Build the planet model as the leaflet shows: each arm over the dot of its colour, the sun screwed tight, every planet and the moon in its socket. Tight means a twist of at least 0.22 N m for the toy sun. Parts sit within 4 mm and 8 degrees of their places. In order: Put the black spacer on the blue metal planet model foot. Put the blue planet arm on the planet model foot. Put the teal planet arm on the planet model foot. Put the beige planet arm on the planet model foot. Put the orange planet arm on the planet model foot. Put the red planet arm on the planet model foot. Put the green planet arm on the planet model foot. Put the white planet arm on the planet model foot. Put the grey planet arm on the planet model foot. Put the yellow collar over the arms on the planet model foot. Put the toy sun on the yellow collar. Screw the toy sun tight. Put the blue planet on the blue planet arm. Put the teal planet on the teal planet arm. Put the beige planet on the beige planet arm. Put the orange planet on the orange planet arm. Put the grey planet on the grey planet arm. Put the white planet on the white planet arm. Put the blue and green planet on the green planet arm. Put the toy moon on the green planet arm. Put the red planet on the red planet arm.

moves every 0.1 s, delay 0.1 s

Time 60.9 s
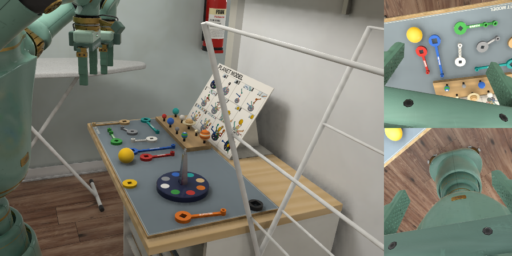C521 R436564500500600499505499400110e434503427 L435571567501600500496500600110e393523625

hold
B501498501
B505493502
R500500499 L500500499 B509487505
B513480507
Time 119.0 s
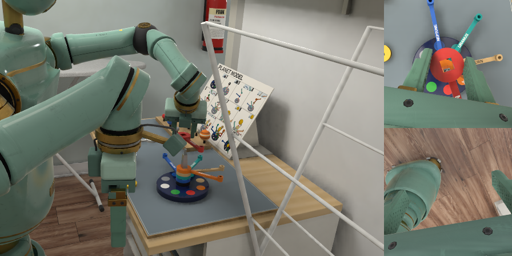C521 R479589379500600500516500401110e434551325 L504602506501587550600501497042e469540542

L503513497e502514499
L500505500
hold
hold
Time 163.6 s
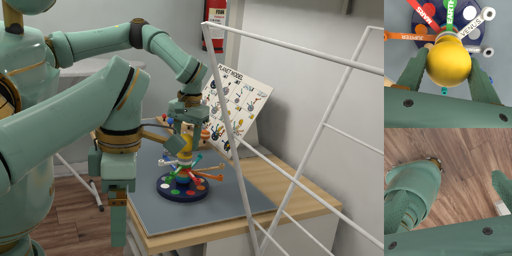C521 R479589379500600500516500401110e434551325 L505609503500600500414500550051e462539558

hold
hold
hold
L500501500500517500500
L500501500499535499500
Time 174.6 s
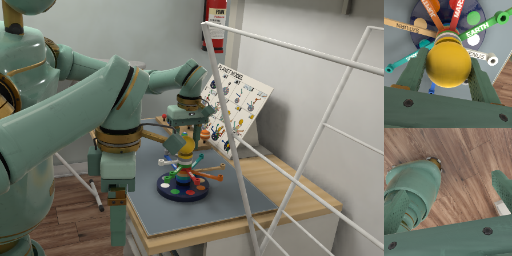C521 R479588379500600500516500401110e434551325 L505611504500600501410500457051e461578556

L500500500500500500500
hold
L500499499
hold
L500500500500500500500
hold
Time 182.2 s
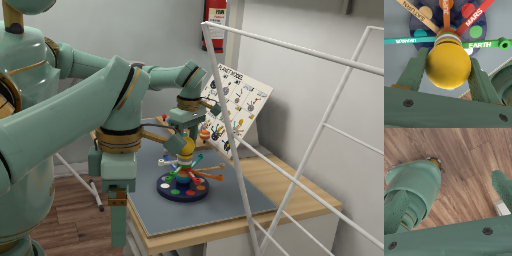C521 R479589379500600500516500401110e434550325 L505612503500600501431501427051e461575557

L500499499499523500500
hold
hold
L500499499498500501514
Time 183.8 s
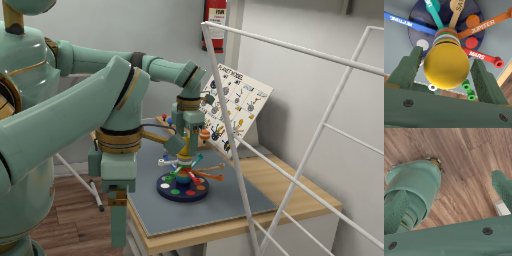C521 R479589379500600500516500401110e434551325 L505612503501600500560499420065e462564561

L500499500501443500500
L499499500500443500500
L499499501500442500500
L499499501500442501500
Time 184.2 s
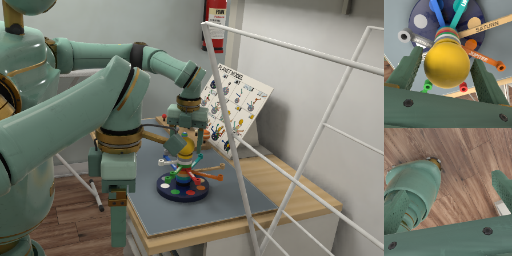C521 R479589379500600500516500401110e434551325 L505612503501600501600499495065e462556561

L500499500500443501500
L500500500501443500500
L499500500501443500500
L499499500500443500500
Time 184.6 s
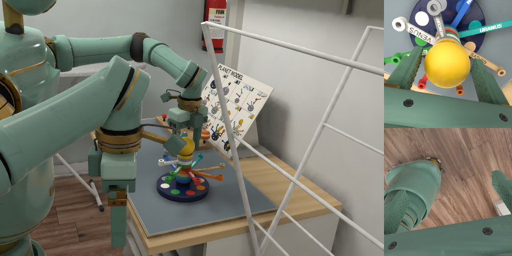C521 R479589379500600500516500401110e434551325 L506612503500600502567499574065e463549560

L499499500500444500500
L499499500500450500500
L500499500500459500460
L500499500500477500460
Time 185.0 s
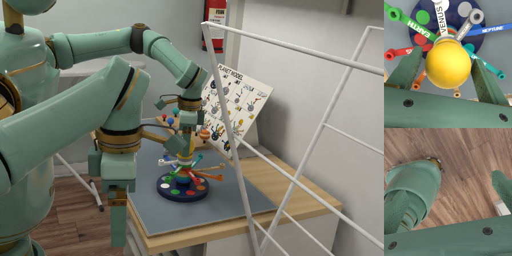C521 R479589379500600500516500401110e434551325 L505612503499600501490499600065e463542558

L499499500500493500460
L499499500500499500490
L499499500500500500490
L499499500500501500490
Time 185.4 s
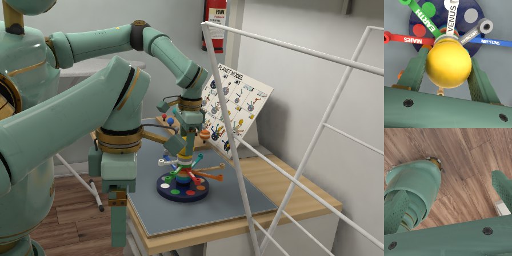C521 R479589379500600500516500401110e434551325 L505612503499600501469499595050e463540558

hold
hold
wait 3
L499499500499515500500
L499499499498531500500
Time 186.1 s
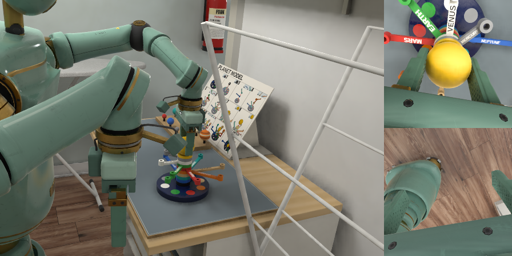C521 R479589379500600500516500401110e434551325 L505612503499600501470499595050e463540558

L499499499498541500500
L499499499498548500500
L499499500498550500500
L499499500498550500500
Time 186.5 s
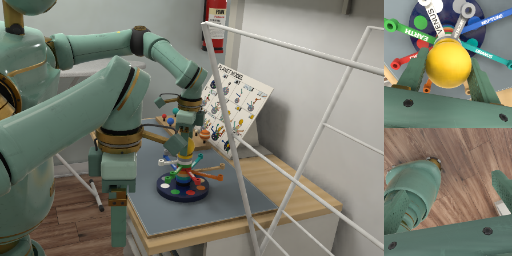C521 R479589379500600500516500401110e434551325 L505612503500600502529499596050e463545559

L499499500498551501500
L499499500498550501500
L499499500499550501500
L499500501499551501500
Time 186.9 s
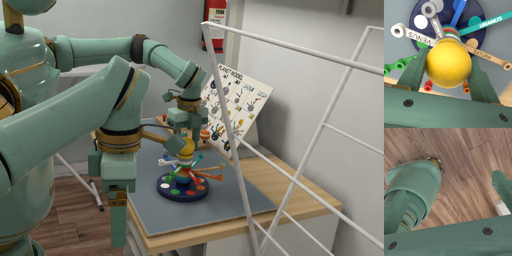C521 R479589379500600500516500401110e434551325 L505612503501600501588499548050e462552560

L500499501499551501500
L500499501500550501500
L500500501500550501500e500517498
L500500501500549500500
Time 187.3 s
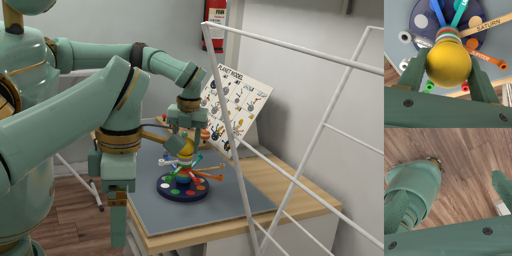C521 R479589379500600500516500401110e434551325 L505612503500600500596500472050e462559561

L500500500500545500500
L501500500500537500500
L501499500500527500500
L501499500500519500500
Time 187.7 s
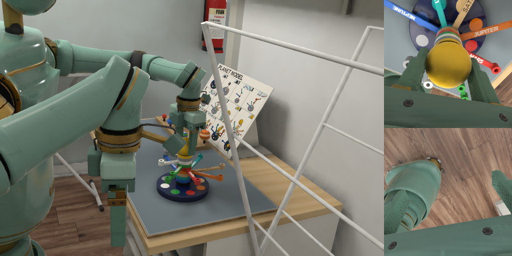C521 R479588379500600500516500401110e434551325 L505612503500600500558500419050e462565560

L501499500500515500500
L501499500500514500500
L501499500500514500500
L501499500500514500500
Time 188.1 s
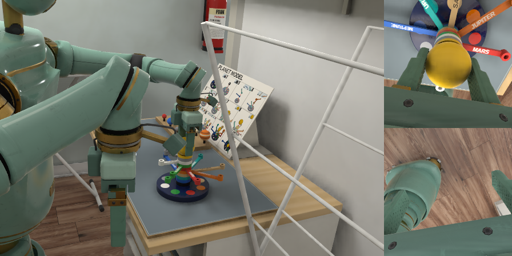C521 R479589379500600500516500401110e434551325 L505612503500600500535500406050e462567560

L501499500500514500500
L501499500500514499500
L501499499500514499500
L502499499500515500500
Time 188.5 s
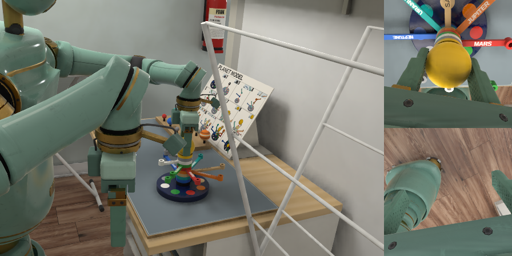C521 R479589379500600500516500401110e434551325 L505613503500600500514500401050e461568560

L502499499500515500500
L501499499500514499500
L501499499500514499500
L502499499500514500500
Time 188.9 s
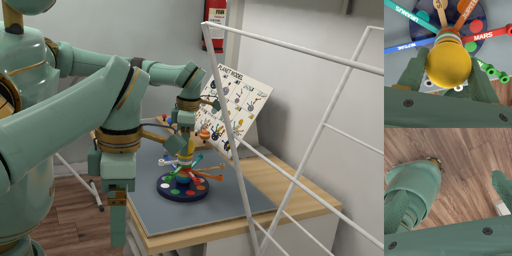C521 R479588379500600500516500401110e434551325 L505613503500600500491500400050e461570559

L501499499500515500500
L501499498499514500500
L500500500500500500500
hold
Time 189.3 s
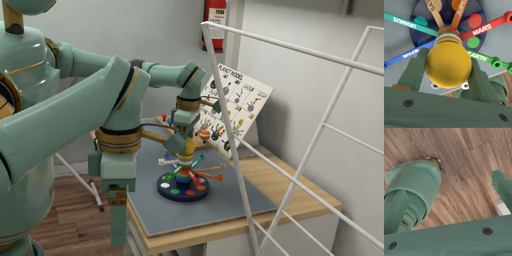C521 R479589379500600500516500401110e434551325 L505613504500600501470501404050e461571559

hold
hold
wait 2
L500500498500501500500
L500500498499503500500
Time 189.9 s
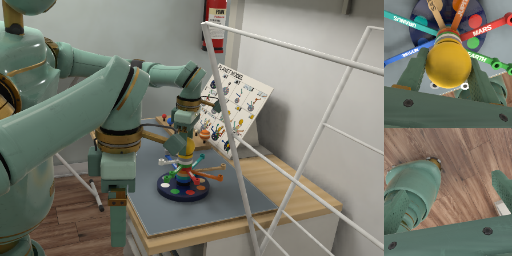C521 R479589379500600500516500401110e434551325 L505613504500600501474501403050e461571559

L500500499499505500500
L500500499499505500500
L500500499499505500500
L500499498499505500500
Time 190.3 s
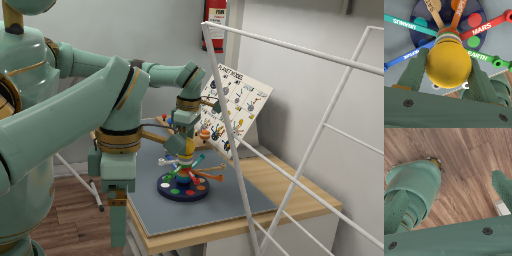C521 R479589379500600500516500401110e434551325 L505613504500600501469501405050e461571559

L500499498499504500500
hold
hold
L500499499499501500515
hold
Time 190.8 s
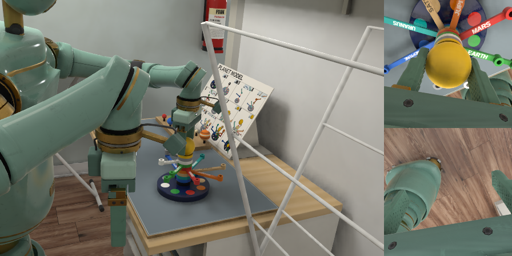C521 R479589379500600500516500401110e434551325 L505613504500600501466501406050e461572559

hold
L499500499
hold
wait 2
L499488500
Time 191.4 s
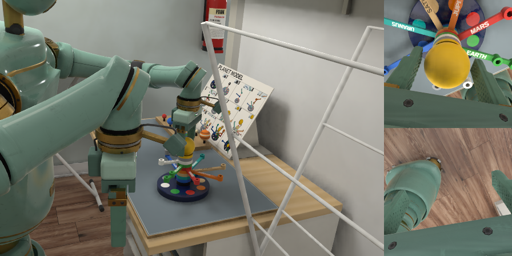C521 R479589379500600500516500401110e434551325 L505613503500600500465500406065e461572559

L499475502
L499461509500498499500
L497455519500494498497
L494471537499487496500
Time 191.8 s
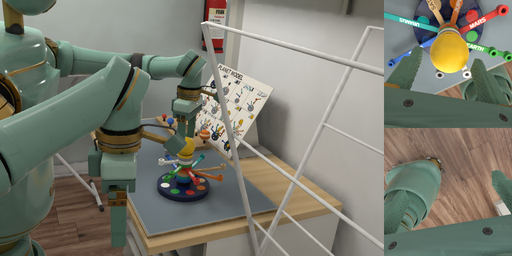C521 R479589379500600500516500401110e434551325 L505602505501600500466500406065e462564561

L492494553499482494500
L492510560499480493500
L492516561499479493497
L492518560500479493500e455517532
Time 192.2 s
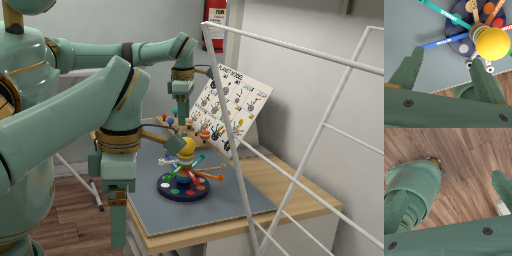C521 R479589379500600500516500401110e434551325 L502597526510599499490500401062e449561577

L492518560501480492500
L491518561502480492500
L491517561503480493497
L492517561503479493500
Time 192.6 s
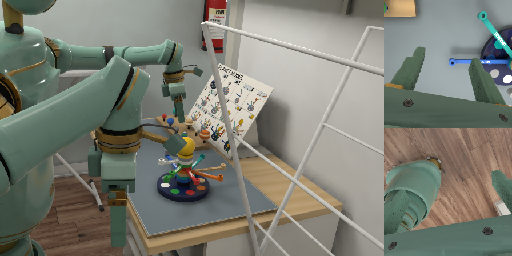C521 R479589379500600500516500401110e434551325 L499605552521598505521500402059e429567589

L491518561503479492500
L490518562504480493500
L490517562505480493496
L491517562505479493500
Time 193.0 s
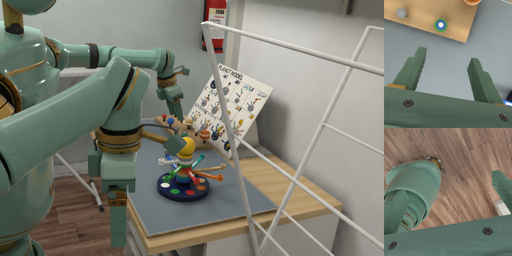C521 R479589379500600500516500401110e434551325 L495613580528594517551500414056e412567595

L490517561505480494500
L490517561506480495500
L490516556506481495500
L492512543505486496500
